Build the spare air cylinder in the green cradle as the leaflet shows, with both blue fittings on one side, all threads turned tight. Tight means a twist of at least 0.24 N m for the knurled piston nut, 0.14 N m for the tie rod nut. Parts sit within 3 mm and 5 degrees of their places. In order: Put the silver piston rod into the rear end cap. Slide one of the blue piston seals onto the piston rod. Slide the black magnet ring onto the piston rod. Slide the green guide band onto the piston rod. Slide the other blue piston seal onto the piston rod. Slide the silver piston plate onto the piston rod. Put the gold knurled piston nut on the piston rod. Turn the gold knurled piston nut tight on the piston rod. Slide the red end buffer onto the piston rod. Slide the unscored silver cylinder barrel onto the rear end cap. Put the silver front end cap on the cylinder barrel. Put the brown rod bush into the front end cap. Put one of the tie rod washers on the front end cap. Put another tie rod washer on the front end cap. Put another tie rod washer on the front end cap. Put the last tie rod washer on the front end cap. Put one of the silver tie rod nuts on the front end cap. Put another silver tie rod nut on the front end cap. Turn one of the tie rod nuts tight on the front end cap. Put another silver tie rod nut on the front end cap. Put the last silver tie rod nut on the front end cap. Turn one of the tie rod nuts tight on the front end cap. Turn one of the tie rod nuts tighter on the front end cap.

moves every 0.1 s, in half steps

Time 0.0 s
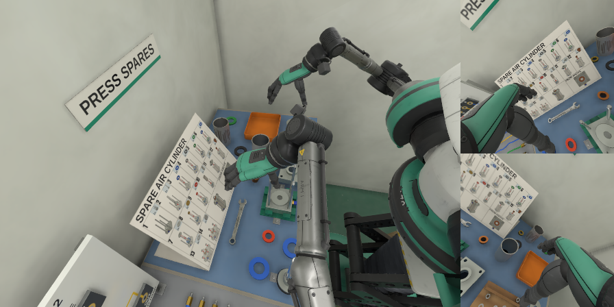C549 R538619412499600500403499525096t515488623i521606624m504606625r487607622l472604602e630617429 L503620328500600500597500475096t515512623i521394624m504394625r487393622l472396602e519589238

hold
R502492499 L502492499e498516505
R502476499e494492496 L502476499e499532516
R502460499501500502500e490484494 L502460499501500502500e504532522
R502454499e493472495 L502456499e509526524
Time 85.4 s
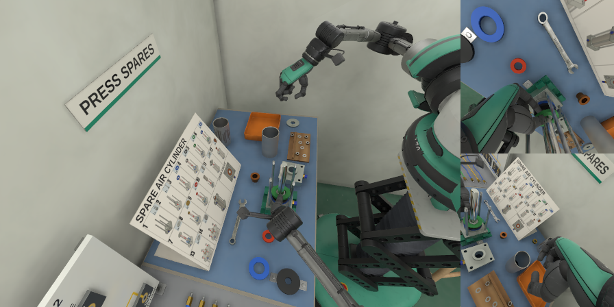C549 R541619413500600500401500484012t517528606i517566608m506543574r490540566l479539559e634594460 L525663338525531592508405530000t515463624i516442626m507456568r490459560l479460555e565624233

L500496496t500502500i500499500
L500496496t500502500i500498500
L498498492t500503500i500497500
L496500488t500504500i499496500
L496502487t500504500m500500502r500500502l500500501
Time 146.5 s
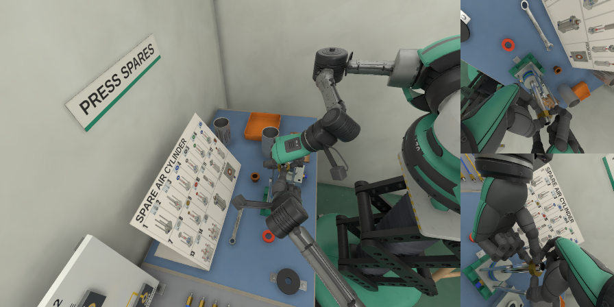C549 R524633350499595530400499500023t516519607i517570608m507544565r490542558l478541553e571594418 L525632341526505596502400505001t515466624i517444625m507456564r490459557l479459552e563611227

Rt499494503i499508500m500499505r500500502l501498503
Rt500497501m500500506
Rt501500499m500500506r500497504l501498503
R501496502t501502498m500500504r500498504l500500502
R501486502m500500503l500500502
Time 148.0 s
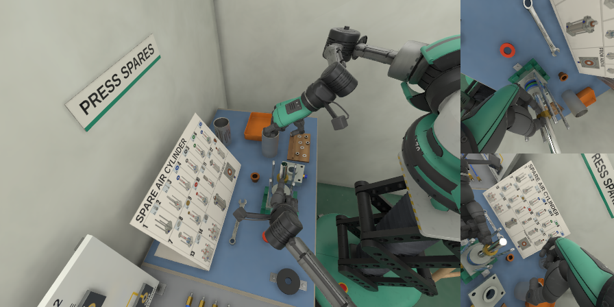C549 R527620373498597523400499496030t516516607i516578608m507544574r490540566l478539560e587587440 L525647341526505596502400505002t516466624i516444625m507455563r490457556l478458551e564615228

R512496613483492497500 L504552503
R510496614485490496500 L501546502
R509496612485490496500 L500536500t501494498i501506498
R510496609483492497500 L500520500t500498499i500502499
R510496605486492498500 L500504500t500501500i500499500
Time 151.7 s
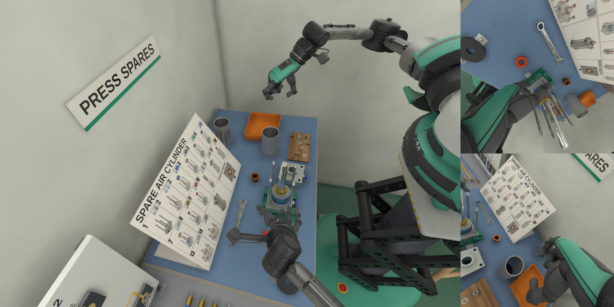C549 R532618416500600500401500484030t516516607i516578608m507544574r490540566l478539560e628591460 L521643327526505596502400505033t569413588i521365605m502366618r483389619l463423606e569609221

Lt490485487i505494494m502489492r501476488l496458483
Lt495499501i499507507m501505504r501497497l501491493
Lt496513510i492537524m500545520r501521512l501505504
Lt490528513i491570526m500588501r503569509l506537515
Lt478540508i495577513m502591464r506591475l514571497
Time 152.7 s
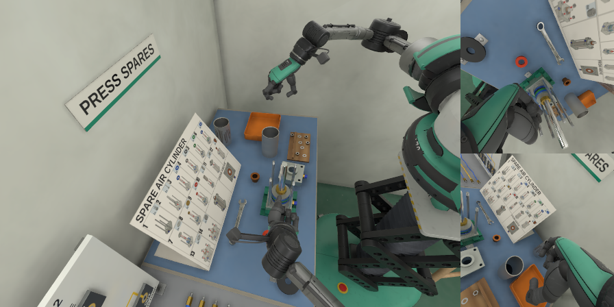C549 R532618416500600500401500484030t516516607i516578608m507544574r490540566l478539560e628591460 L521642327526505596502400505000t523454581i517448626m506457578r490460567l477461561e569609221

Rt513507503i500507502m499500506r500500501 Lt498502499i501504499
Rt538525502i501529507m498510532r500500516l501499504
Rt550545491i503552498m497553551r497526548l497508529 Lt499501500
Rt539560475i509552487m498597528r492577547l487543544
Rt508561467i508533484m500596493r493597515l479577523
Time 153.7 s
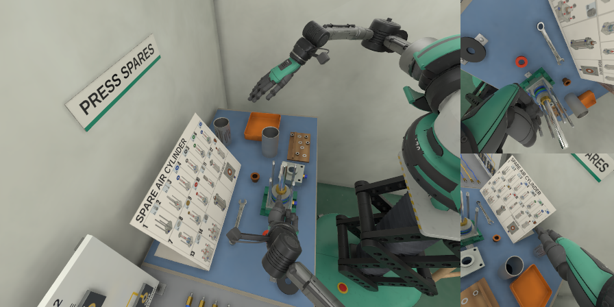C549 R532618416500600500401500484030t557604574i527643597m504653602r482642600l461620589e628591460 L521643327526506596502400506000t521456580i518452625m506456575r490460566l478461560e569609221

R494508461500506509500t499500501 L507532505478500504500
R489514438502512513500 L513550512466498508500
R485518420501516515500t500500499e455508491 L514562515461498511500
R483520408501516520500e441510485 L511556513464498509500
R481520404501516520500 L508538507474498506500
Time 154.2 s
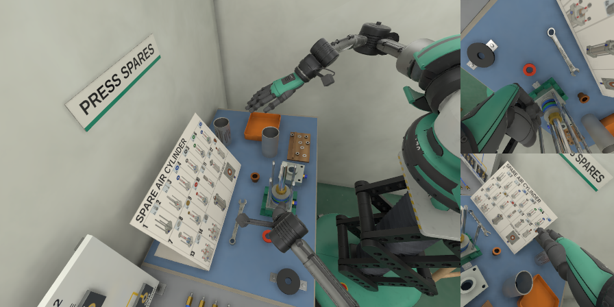C549 R528622398487599502401488495030t555604574i527643597m504653601r482644598l460623585e618594458 L524657330524535591509406534000t521456580i518452625m506456575r490460566l478461560e565612226

R483520403499516521500 L504518504487498504500
R483520403499518521500 L503506501
R484520405499518521500
R481520404501518520500e405524436
R481520404501518520500
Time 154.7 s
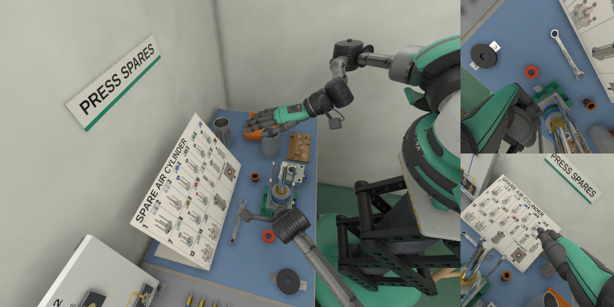C549 R522628372470595506405469511030t555604574i527643597m504653601r482644598l460623585e594601445 L525660330523541589510409539000t521456580i518452625m506456575r490460566l478461560e564613227

R481520404501516520500
R483522408501516520500
R484520414500516518500
R490522440500510513500e462516432
R495524467501504506500e482508464
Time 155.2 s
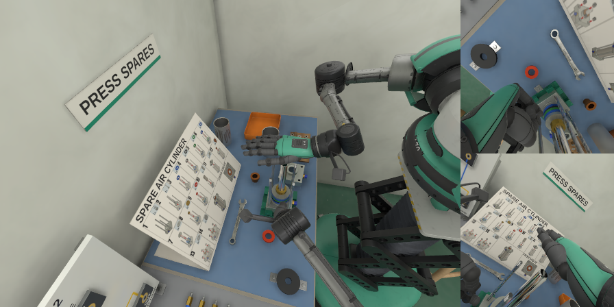C549 R517633350456589512414455523030t555604574i527643597m504653601r482644598l460623585e576608422 L525660330523541589510409539000t521456580i518452625m506456575r490460566l478461560e564613227

R496516488
R500506500500500500500
R501500502
hold
hold
hold
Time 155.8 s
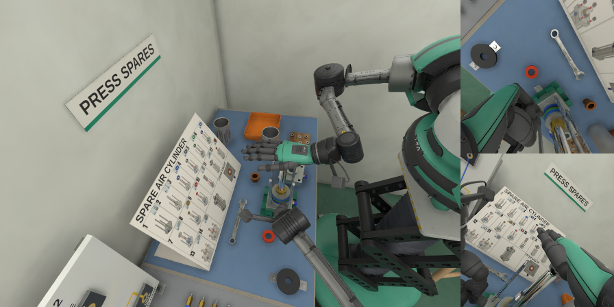C549 R516636348455588513415453523030t555604574i527643597m504653601r482644598l460623585e575609420 L525660330523540589510409539000t521456580i518452625m506456575r490460566l478461560e564613227

R500508500
R502518499
R503524496
R503526496 L501500502
R501524497 L505500511499504498500
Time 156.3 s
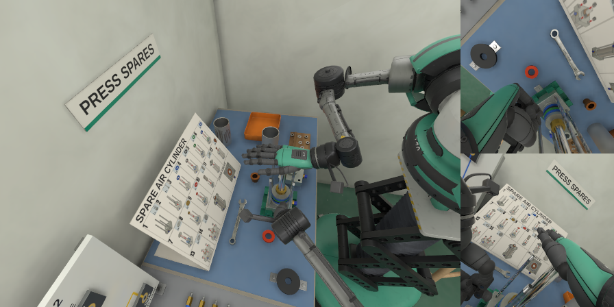C549 R517641347455588513415453523030t555604574i527643597m504653601r482644598l460623585e576611420 L525660330523540589510409539000t521456580i518452625m506456575r490460566l478461560e564613227

R500522500 L513500521499508498500
R500520500 L517500525498510501500
R500518500 L518500527498510501500
R500514500 L515500526500508500500
R500518500 L514500524500508500500
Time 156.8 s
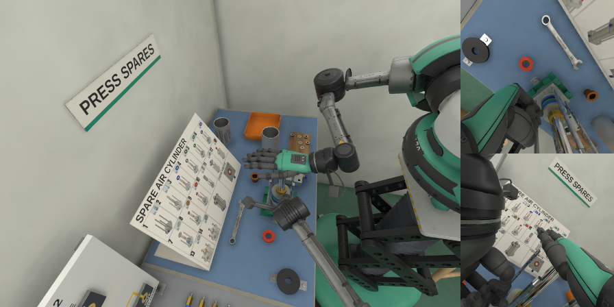C549 R516645347455588512415453523030t555604574i527643597m504653601r482644598l460623585e576613419 L529660337530541586513409539000t521456580i518452625m506456575r490460566l478461560e561616231

Re500500500 L505500520
R500516500500500500500 L496500515
L492500511
L491500509
hold
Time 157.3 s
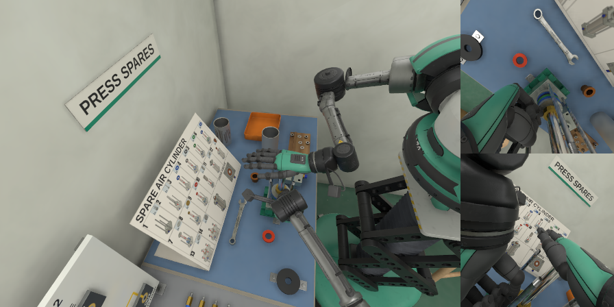C549 R516645347455589512415453524030t555604574i527643597m504653601r482644598l460623585e576613419 L529660341532541585514409539000t521456580i517452625m506456575r490460566l478461560e559618235

hold
Li500501500
R502516499
hold
R502520499 L494500501502494499500
R502524499 L488500499502488499500
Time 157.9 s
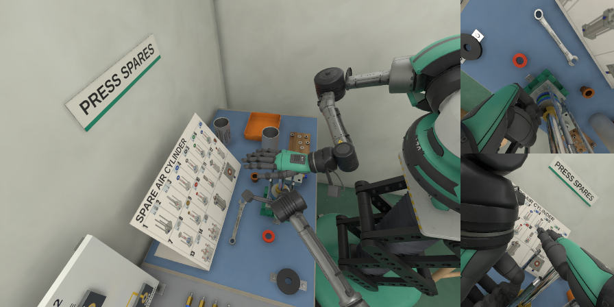C549 R516645347455589512415454524030t555604574i527643597m504653601r482644598l460623585e576613420 L529660341530541586513409539000t521456580i517451625m506456575r490460566l478461560e559618235

L486498498500486500500i500502499e499492494
L484498499500486500500
L481500503500486500500
L483500506500486500500
L487498509501486502500
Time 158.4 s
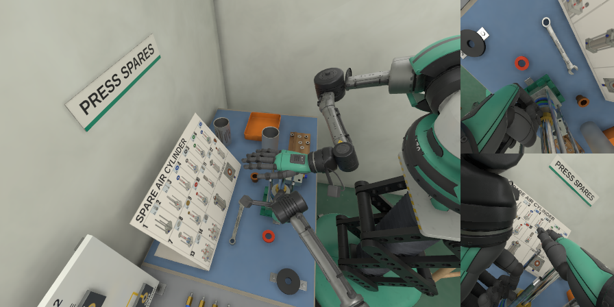C549 R516645347456589512414454524030t555604574i527643597m504653601r482644598l460623585e576613420 L525660341518541589508409541000t521456580i517450625m506456575r490460566l478461560e559617234

L490498512501486502500i499500500
hold
L497500508
Li500502499
Li500503499
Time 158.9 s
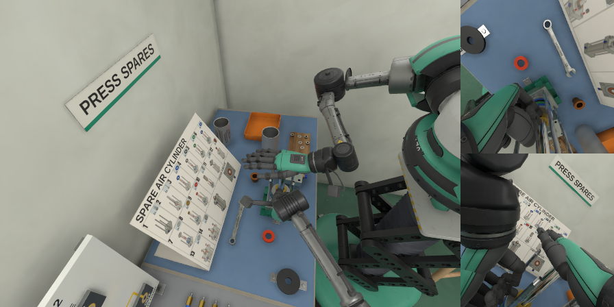C549 R516645347456589512414454524030t555604574i527643597m504653601r482644598l460623585e576613420 L523660342514541590506409541000t521456580i517449625m506456575r490460566l478461560e558618234

Li500504499
Li500505499
Li501505498
Li501508497
Li501507497
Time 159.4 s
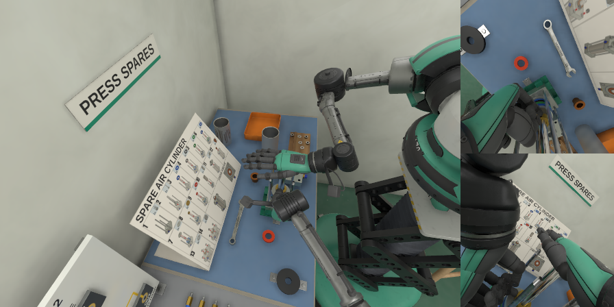C549 R516645347456589512414454524030t555604574i527643597m504653601r482644598l460623585e576613420 L523660342513542590506409541000t521456580i517450625m506456575r490460566l478461560e558618234

L496500500i501508497
L490498494502504499500i501508497
L500498487502512499500i501508497
L518498482500518500500i501508496
L530502489500522500500i500499501
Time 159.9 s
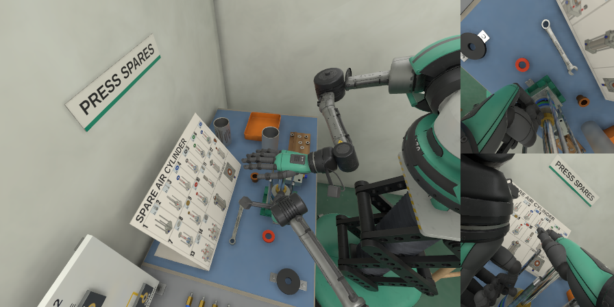C549 R516645347456589512414454523030t555604574i527643597m504653601r482644598l460623585e576613419 L526660339523541588510409540000t521456580i518458621m506456575r490460566l478461560e559617233

L533502499500524500500
L525502510499522498500i499497501
L513500516499516498500i499497501
L499500516i500498501
L491500513
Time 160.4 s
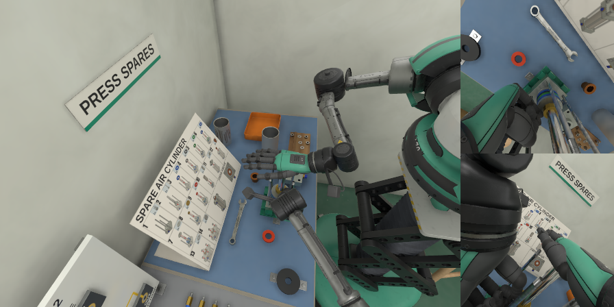C549 R516645347456589512414454523030t555604574i527643597m504653601r482644598l460623585e576613419 L531660342535541584515409538000t521456580i518453624m506456575r490460566l478461560e558618235

L487500506500494500500i500498501
L484500499501486502500
L479500497501480502500
L473500500500480500500
L474500506500480500500i500499500
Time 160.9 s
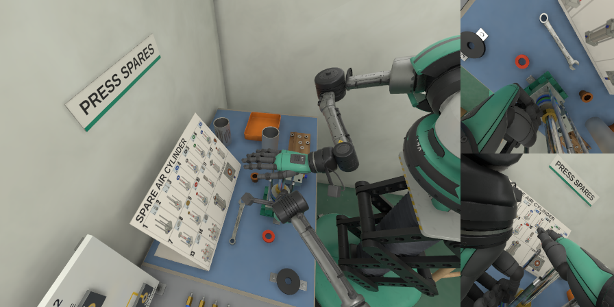C549 R516645347456589512414454524030t555604574i527643597m504653601r482644598l460623585e576613420 L527660340524541588510409540000t521456580i517452625m506456575r490460566l478461560e559618234

L479502515501482502500
L487502518503482501500
L489500519502482499500i499497501
L488500513i499497501
L489500501500500500500
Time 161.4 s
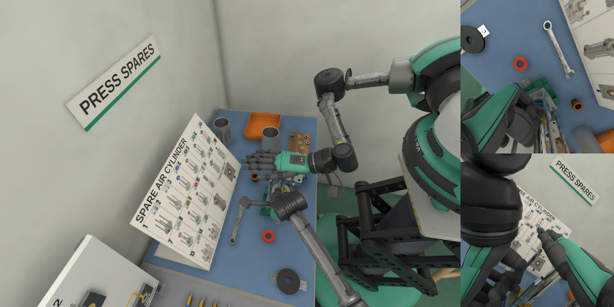C549 R516646347456589512414454523030t555604574i527643597m504653601r482644598l460623585e576613420 L522660342512541590505409541000t521456580i517452624m506456575r490460566l478461560e558618235

L503500487500512500500
L518500478500520500500i500499500
L532500484502526499500i500499500
L537500497502526499500i500499500
L527500509500522500500
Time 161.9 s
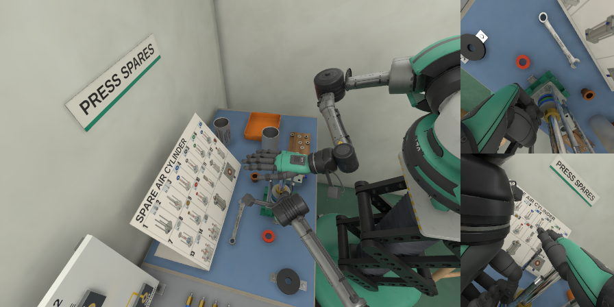C549 R516646347456589512414454523030t555604574i527643597m504653601r482644598l460623585e576613419 L530660339530541586513409539000t521456580i518454624m506456575r490460566l478461560e560617233

L515502517500516500500i500498501e487500515
L500500518500508500500i500498501
L491500513
L487500506500494500500i499499500
L482500500500484500500i499499500
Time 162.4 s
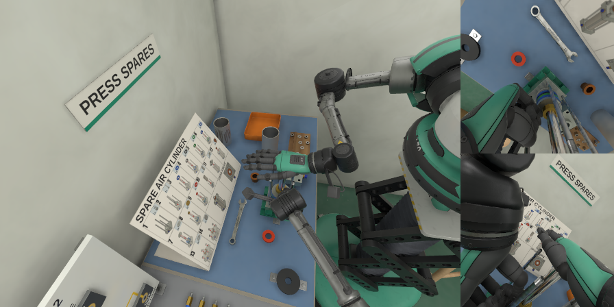C549 R516646347456589512414454523030t555604574i527643597m504653601r482644598l460623585e576613419 L530660341533541585514409538000t521456580i517453624m506456575r490460566l478461560e558618235

L477500498500480500500
L474500502501480502500i500501500
L476500510501482502500i500500501
L481502516500482500500i500501500
L487502518500482500500i500499500
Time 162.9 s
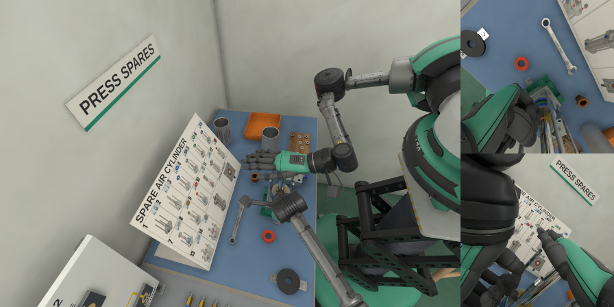C549 R516646347456589512414455524030t555604574i527643597m504653601r482644598l460623585e576613420 L524660341517542589507409541000t521456580i517452625m506456575r490460566l478461560e559617234

L489500519502482499500
L490500512502490499500
L492502502500500500500
L503502487500512500500i500502500
L518500478500520500500i500503499
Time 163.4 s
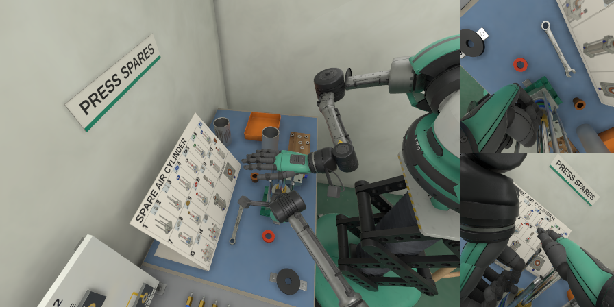C549 R516646347456589512414454523030t555604574i527643597m504653601r482644598l460623585e576613419 L523660340518541589508409541000t521456580i517452624m506456575r490460566l478461560e558617234

L530500485500524500500i500502500
L535500498502526499500i500499500
L527500509500522500500
L515500517500516500500
L501500520500510500500i500498501
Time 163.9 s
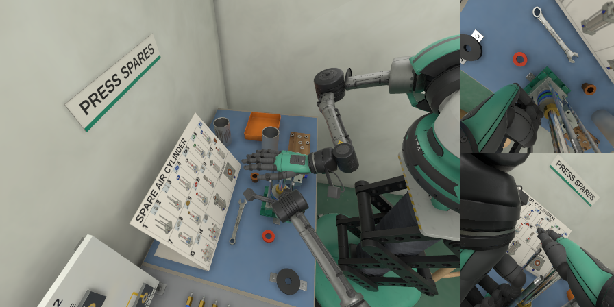C549 R516646347456589512414454523030t555604574i527643597m504653601r482644598l460623585e576613419 L531660341534541585515409538000t521456580i518454624m506456575r490460566l478461560e559618234

L492502515499502498500i500498501
L487500504500492500500
L481500498501484502500i499498501
L477500498500482500500
L477500503500482500500
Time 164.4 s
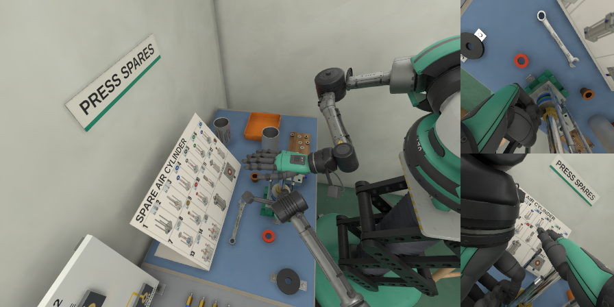C549 R516646347456589512414455524030t555604574i527643597m504653601r482644598l460623585e576613420 L528660340527541587511409540000t521456580i517453624m506456575r490460566l478461560e559618234

L478502509501480502500i500498501
L481502516501480502500
L487500518502482499500
R503518501 L489500519502484499500
L488502513502490499500
